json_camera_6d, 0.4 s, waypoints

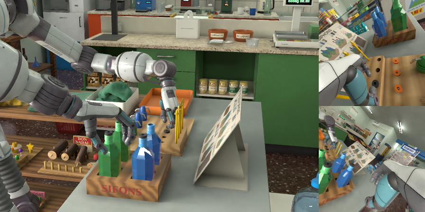R -130 108 1216, 29 86 42, 87 -42 25, 49, tips 22 23 153, 30 93 154, 6 93 154. L 37 86 1846, -4 91 41, -36 -39 84, 21, tips 24 -29 134, 25 -87 136, 9 -54 93. Camera 743, 1 -95 -32
{"right": {"position": [-0.130, 0.108, 1.216], "rotation": [-0.393, -0.291, 0.872, 0.873, -0.416, 0.254], "gripper": 0.049, "thumb": [0.022, 0.023, 0.153], "index": [0.030, 0.093, 0.154], "middle": [0.006, 0.093, 0.154]}, "left": {"position": [0.037, 0.086, 1.846], "rotation": [-0.931, 0.112, -0.346, -0.362, -0.395, 0.845], "gripper": 0.021, "thumb": [0.024, -0.029, 0.134], "index": [0.025, -0.087, 0.136], "middle": [0.009, -0.054, 0.093]}}

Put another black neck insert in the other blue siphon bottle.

{"right": {"position": [-0.131, 0.107, 1.216], "rotation": [-0.393, -0.291, 0.872, 0.873, -0.416, 0.254], "gripper": 0.050, "thumb": [0.022, 0.023, 0.153], "index": [0.030, 0.093, 0.154], "middle": [0.006, 0.093, 0.154]}, "left": {"position": [0.037, 0.117, 1.855], "rotation": [-0.931, 0.115, -0.347, -0.363, -0.396, 0.843], "gripper": 0.021, "thumb": [0.024, -0.029, 0.134], "index": [0.025, -0.087, 0.135], "middle": [0.009, -0.054, 0.093]}}
